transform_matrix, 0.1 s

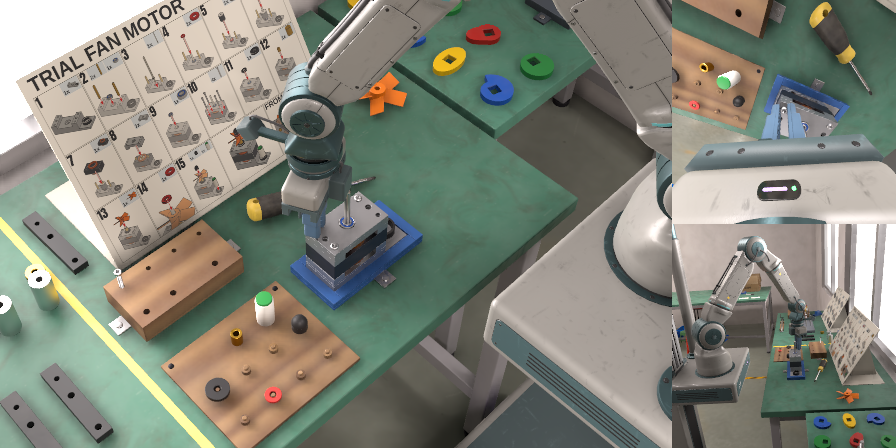R 422 270 111, -1 1 -100, 46 -89 -1, 10. Base. Camera -168 802 1117, 45 -43 -78, -69 -72 0
matrix: 0.888 0.460 -0.005 0.422 0.460 -0.888 0.011 0.270 0.001 -0.012 -1.000 0.111; gripper: 0.010
base: 0.000 0.000 0.000

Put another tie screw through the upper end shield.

matrix: 0.999 -0.046 -0.003 0.424 -0.046 -0.999 0.010 0.269 -0.003 -0.010 -1.000 0.111; gripper: 0.000
base: 0.000 0.000 -0.001
